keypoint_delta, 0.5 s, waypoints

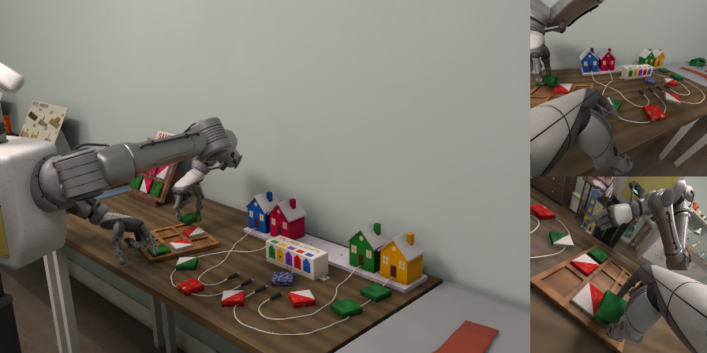R -282 678 1838, 0 100 -1, -84 0 -55, 33, tips 13 18 134, 17 84 135, 7 48 68, -12 47 60. L -382 673 1518, 34 78 -52, -81 -3 -58, 52, tips 11 -5 134, 17 -98 135, 7 -47 80, -11 -43 71. Base. Camera 745, -1 29 96, 100 5 0

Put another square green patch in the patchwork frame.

R486519511488500490509500515t499515498i500486498m500500500r500499500 L500500500496500498504500503t500500500i500500500m500500500r500500499 B500500500
